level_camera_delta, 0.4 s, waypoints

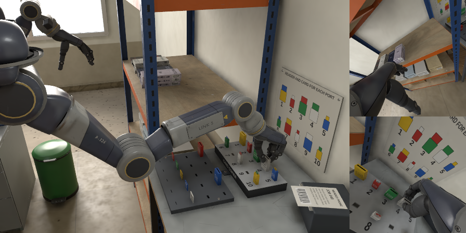R 272 526 768, 5 100 2, 95 -5 31, 5, tips 15 37 123, 24 57 125, 7 57 125, -10 43 56, -22 42 51. L -379 324 1111, 0 100 0, -85 0 -52, 96, tips 15 12 123, 21 -106 124, 4 -106 125, -13 -107 122, -28 -104 102. Base. Camera 583, -1 44 90, 100 2 0

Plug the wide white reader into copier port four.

R499506500499500502495t503522491i498490496m499490495r500500500l500500500 L502501501500500500500 B500500500
